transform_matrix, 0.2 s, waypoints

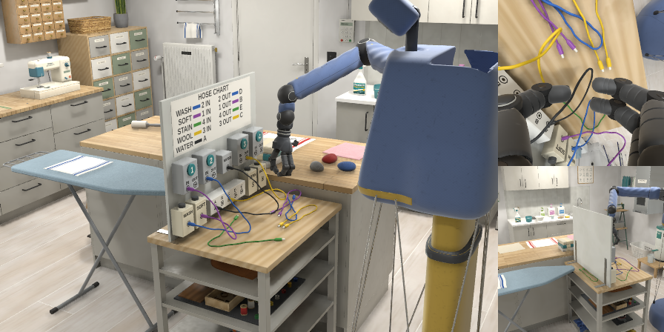R 703 -306 217, 7 13 -99, -87 50 0, 26, tips 0 -25 159, 15 24 160, -15 23 160. Base. Camera -515 1993 1134, 49 -81 -32, -86 -51 -2
matrix: -0.491 -0.868 0.071 0.703 -0.859 0.496 0.125 -0.306 -0.144 0.001 -0.990 0.217; gripper: 0.026; thumb: 0.000 -0.025 0.159; index: 0.015 0.024 0.160; middle: -0.015 0.023 0.160
base: 0.000 0.000 0.000

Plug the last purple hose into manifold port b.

matrix: -0.261 -0.965 0.030 0.711 -0.956 0.262 0.134 -0.357 -0.137 0.007 -0.991 0.214; middle: -0.015 0.024 0.160
